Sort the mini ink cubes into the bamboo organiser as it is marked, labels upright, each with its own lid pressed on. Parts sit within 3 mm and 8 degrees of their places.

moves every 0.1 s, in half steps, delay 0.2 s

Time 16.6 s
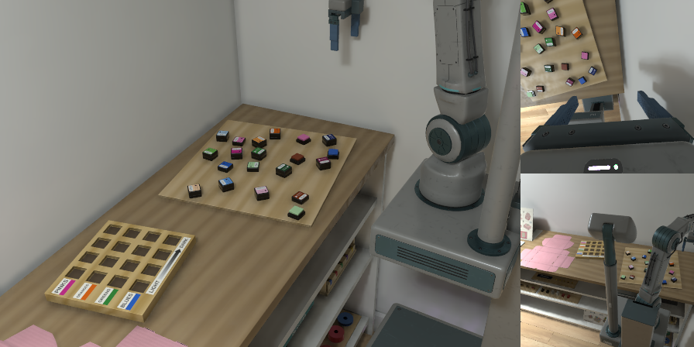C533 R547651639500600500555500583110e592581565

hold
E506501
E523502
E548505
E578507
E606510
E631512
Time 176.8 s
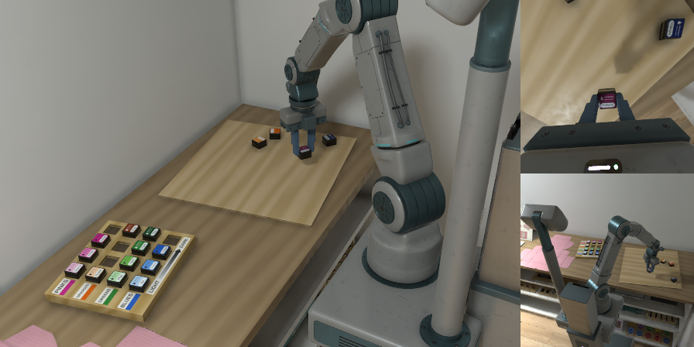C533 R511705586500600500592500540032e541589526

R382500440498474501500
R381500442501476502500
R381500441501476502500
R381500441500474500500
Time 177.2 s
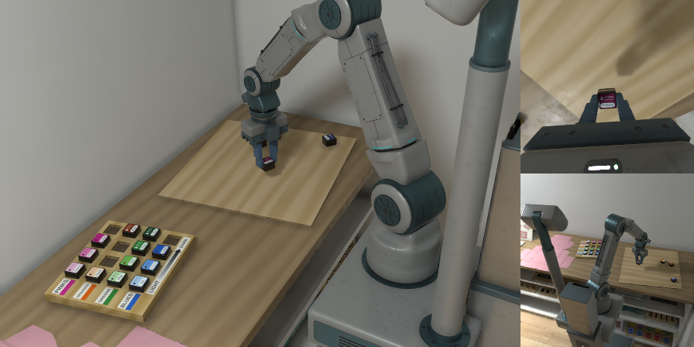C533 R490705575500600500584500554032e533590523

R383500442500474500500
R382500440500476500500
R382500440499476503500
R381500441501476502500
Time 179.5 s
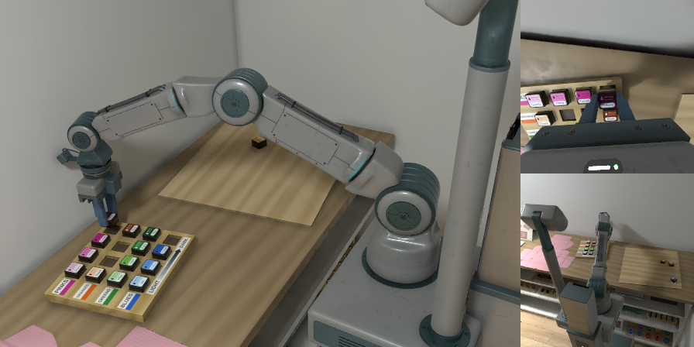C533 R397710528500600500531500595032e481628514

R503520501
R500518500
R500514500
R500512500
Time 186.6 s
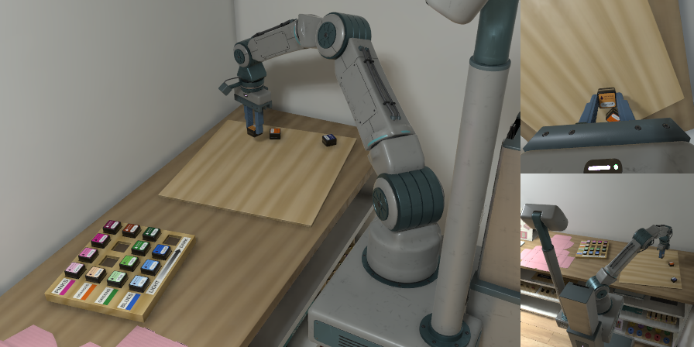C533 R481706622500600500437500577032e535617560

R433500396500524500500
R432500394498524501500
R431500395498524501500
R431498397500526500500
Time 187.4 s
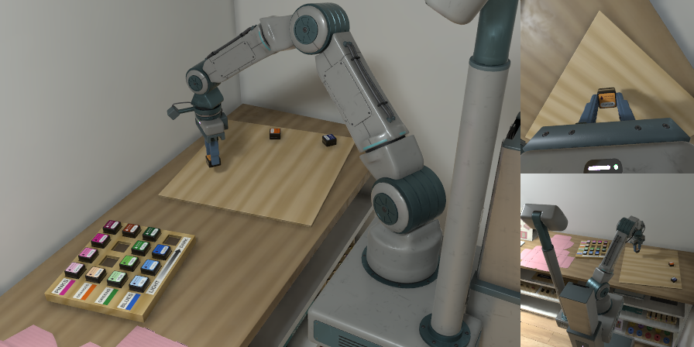C533 R453705580500600501467499594032e521605541

R433500396498524501500
R431500395500524500500
R431500395500524500500e458508459
R433500396500524500500
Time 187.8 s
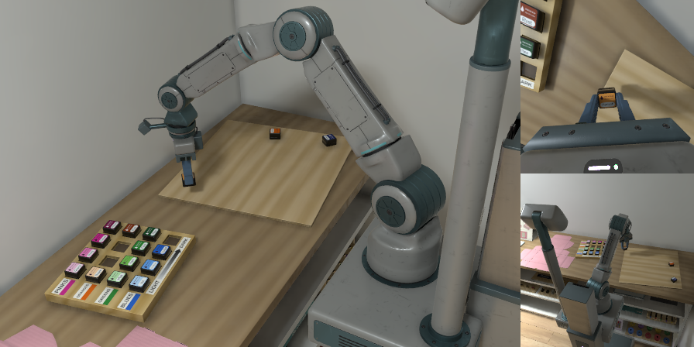C533 R441705561500600500482500598032e512604531

R434500398498524501500
R431498395498524501500
R430500395500526500500
R432504394500526500500
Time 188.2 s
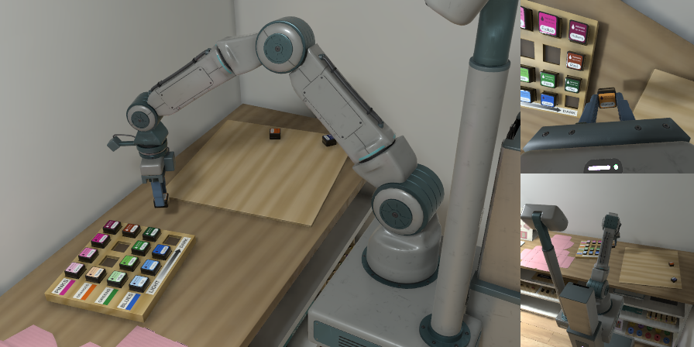C533 R427705539500600500499500600032e503606522

R433508396501524502500
R435512400501524502500
R437516405498522501500
R450518424498518501500
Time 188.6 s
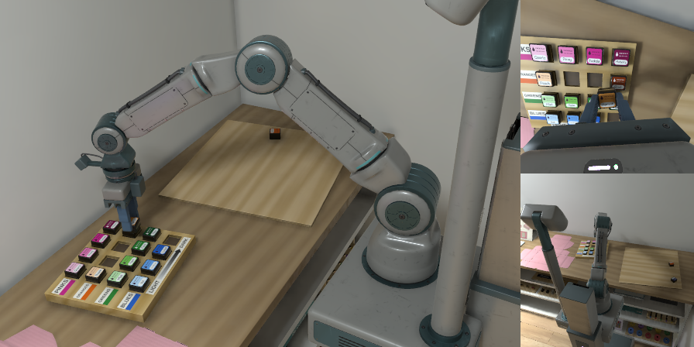C533 R413706517500600500517500598032e493611511

R466516447500512500500
R482510473501506502500
R493504490
hold
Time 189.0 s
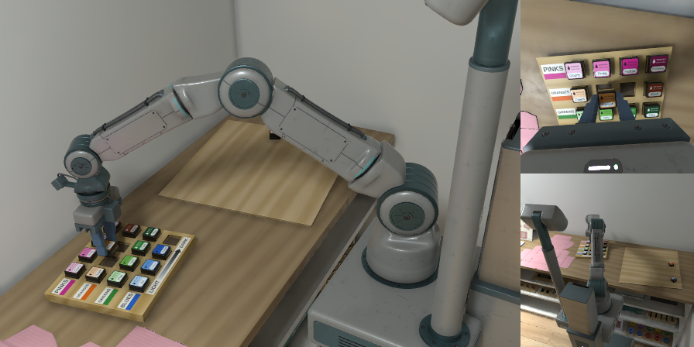C533 R402710500501600500531500595032e484618503

hold
hold
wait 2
R502508499500502500500
R504518498
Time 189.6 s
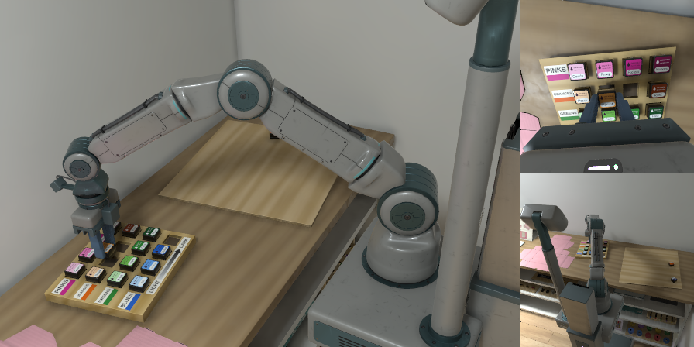C533 R402710500500600500531500595032e484619502

R502522499
R503520501
R500518500
R500514500
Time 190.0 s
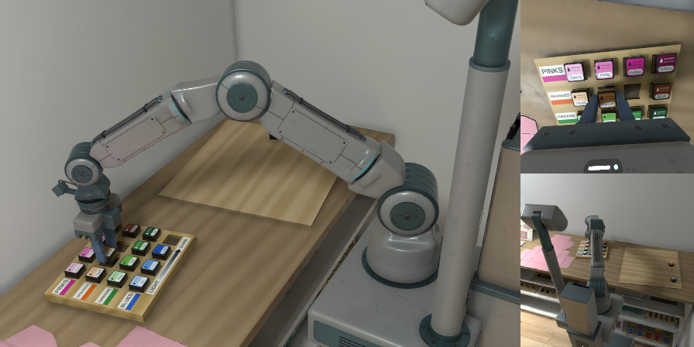C533 R402713499500600500532500595032e483619502

R500512500
R500508500
hold
R500502500
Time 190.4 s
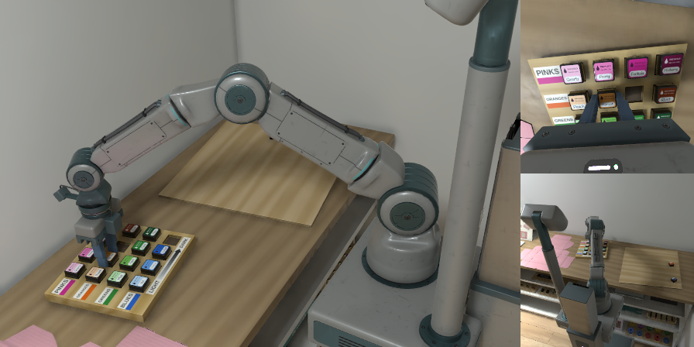C533 R402717499500600500532500595032e482621502

hold
hold
R500502500500500500510
R500502500500500500509
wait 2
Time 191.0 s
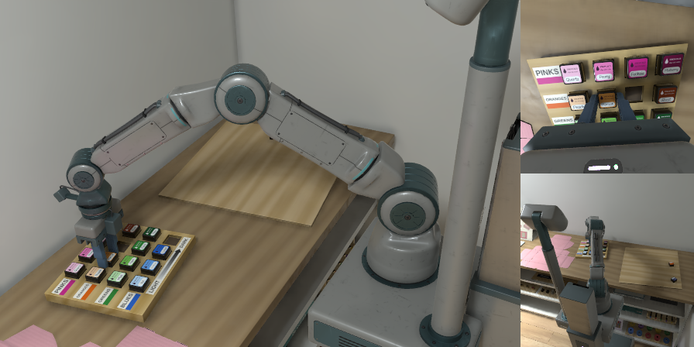C533 R402717499500600500532500595042e482621502

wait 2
R500488500
R502476499
R503462501500502500500
R504458505
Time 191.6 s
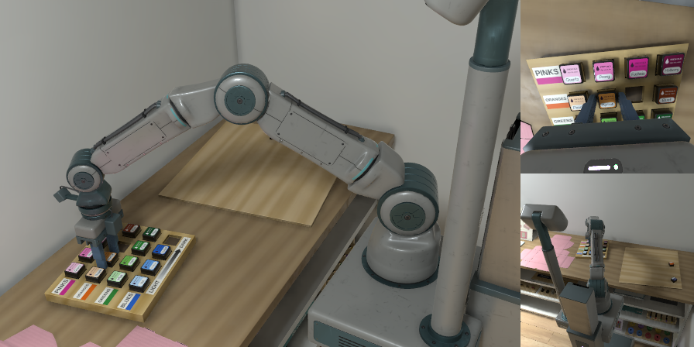C533 R402716499500600500532500595041e482621502

R511458521500506500500
R526464539500510500500
R544478566500518500500
R560490587500522500505
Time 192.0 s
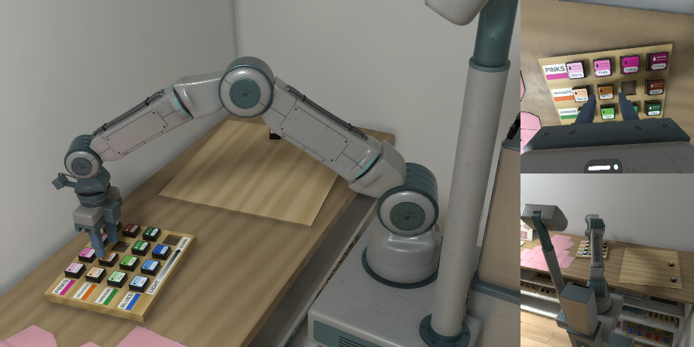C533 R403708501500600500534500594041e485617502

R570498601500526500500
R572498606500528500500
R572498606499528498500
R572500606499528498500
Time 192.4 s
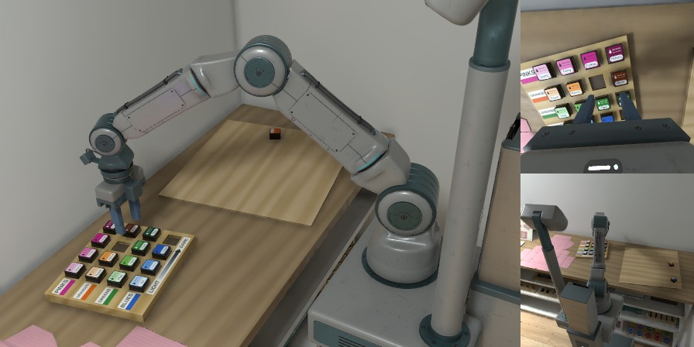C533 R414705517500600500547500588046e494609508

R572500606500528500500
R573500603500528500500e542484541
R573500603500528500500
R572500606500528500500
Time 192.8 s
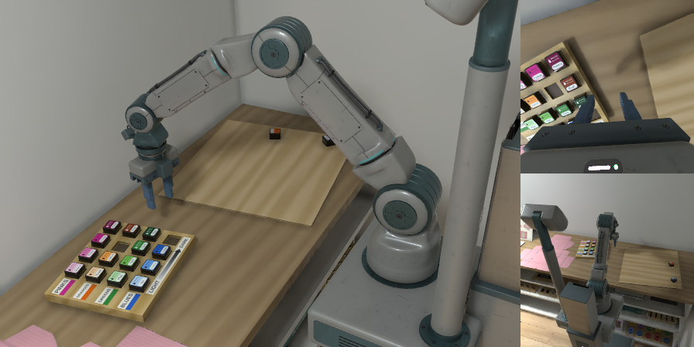C533 R427705537500600500562500578046e502604516

R572498606500528500500
R571500604499528498500
R572500606501528497500
R572500606502528499500
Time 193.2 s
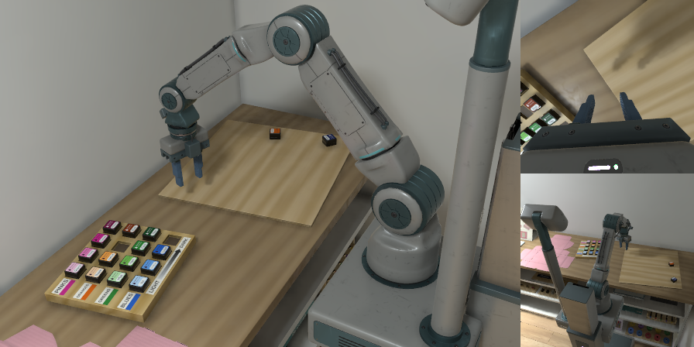C533 R444705561499600500578501562046e510601524

R571500604500528500500
R572500606500528500500
R571500604500528500500
R572498606502528499500
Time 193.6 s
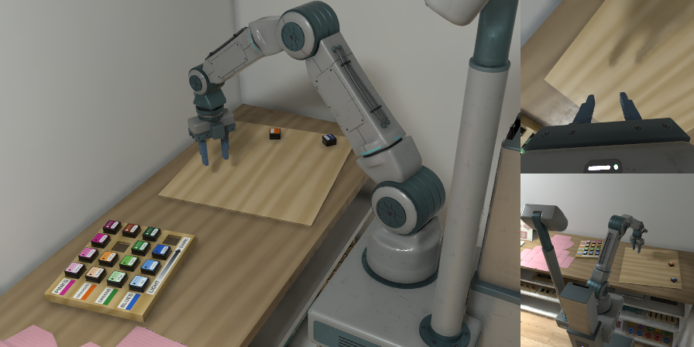C533 R457705580500600500588500547046e515603532

R571500604500528500500
R572502606500528500500
R573508603500528500500
R571512604502528499500
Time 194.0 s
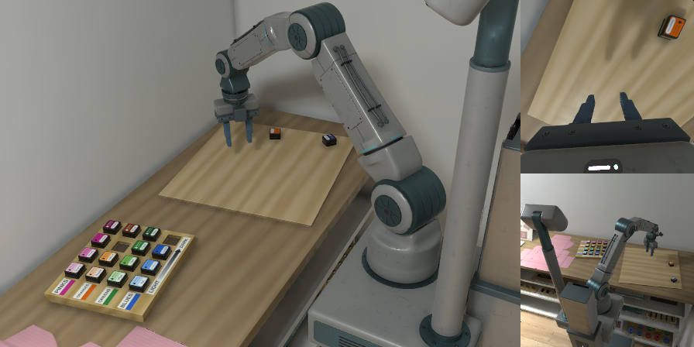C533 R473705605500600500597500526046e519607541

R569522603502526499500
R566528598500526500500
R552530575501520502500
R537526551503514501500
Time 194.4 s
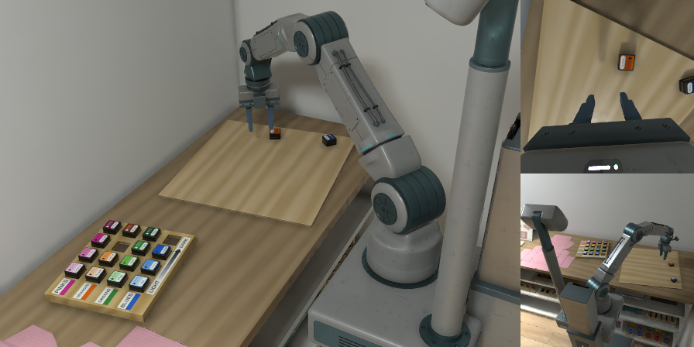C533 R488707627501600500600499507046e523616553

R518516527502508499500
R507508512
hold
hold
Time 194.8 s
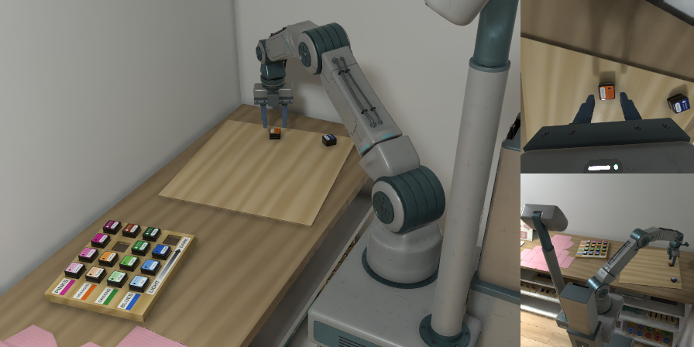C533 R497713638500600500600500495046e525624561

R499500498
hold
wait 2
R500510500
R498518501
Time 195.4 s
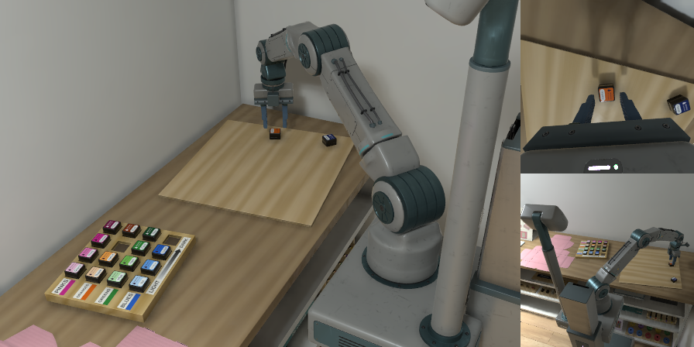C533 R497713639500600500600500495046e525625561

R498524501
R499522503
R500518500
R500512500
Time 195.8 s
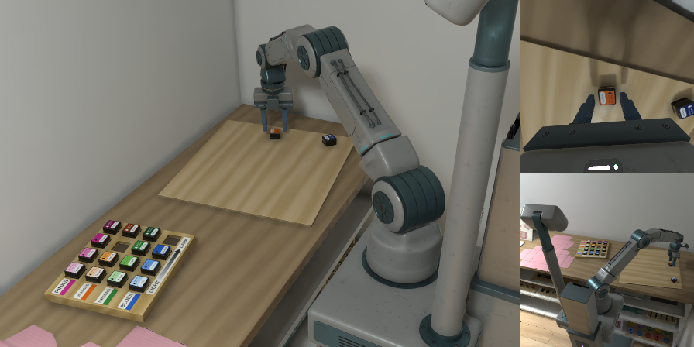C533 R496717639500600500600500495046e525626562

R500506500
R500502500
R500500500500500500474
hold
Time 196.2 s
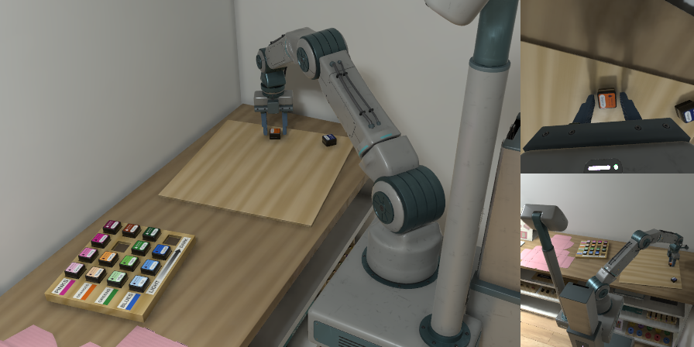C533 R496719639500600500600500495046e525627563

hold
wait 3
R500486500
R500472500
R500456500
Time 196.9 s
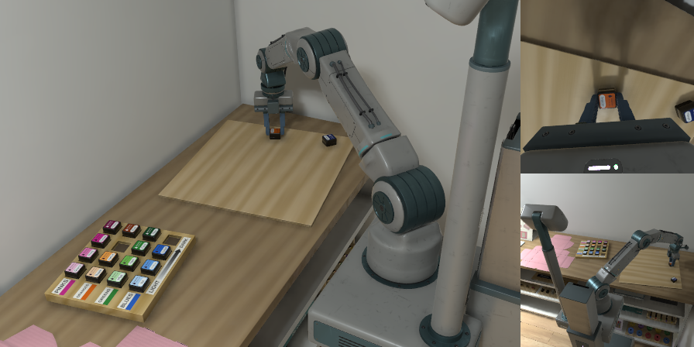C533 R496719639500600500600500495032e525627563

R498452494500498500500
R487452480500488500500
R473458462500476500500
R452472436500458500500
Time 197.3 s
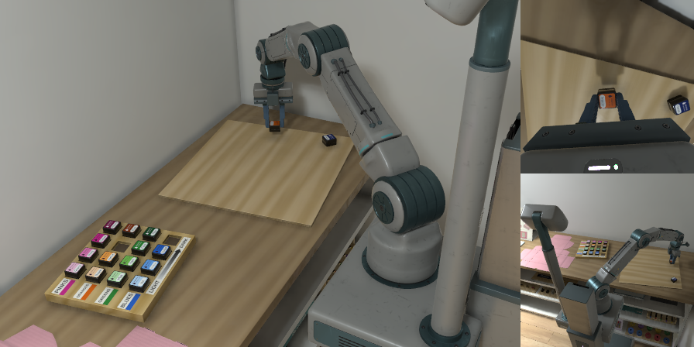C533 R496713639500600500600500495032e525624561

R439488415500444500500
R428498400498436501500e493452453
R427498397499434498500e494458457
R426500395499432498500e490466456
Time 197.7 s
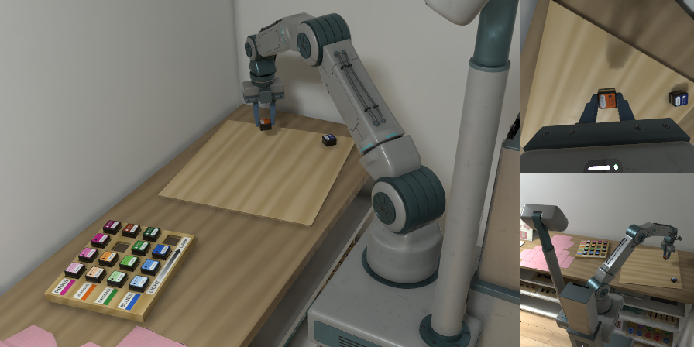C533 R487706627500600501597500523032e524615553

R426500395500432500500
R424500396498432501500
R424498396498432501500
R424500396500434500500
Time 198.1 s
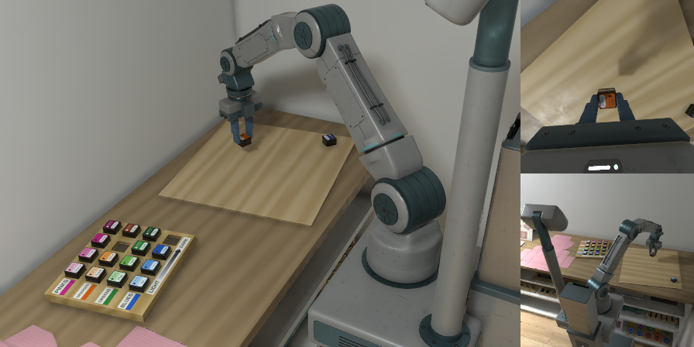C533 R472706605500600501575500566032e522607544

R426500395500434500500
R426500395500432500500
R425500397500432500500
R424500396500432500500
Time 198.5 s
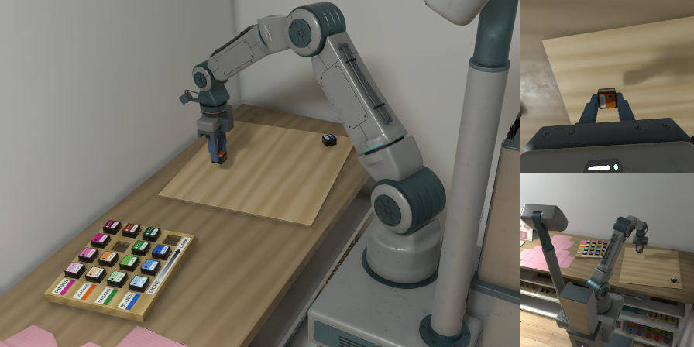C533 R457705583500600500536500593032e518604536

R426500395500434500500
R426500395500434500500
R424500396500432500500
R424500396500432500500
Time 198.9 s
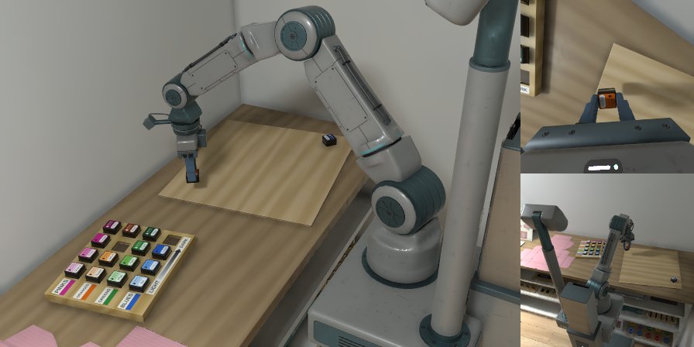C533 R441705562500600500488500599032e512604531

R425500397500434500500
R427504397500434500500
R427508397500432500500
R427512397500434500500
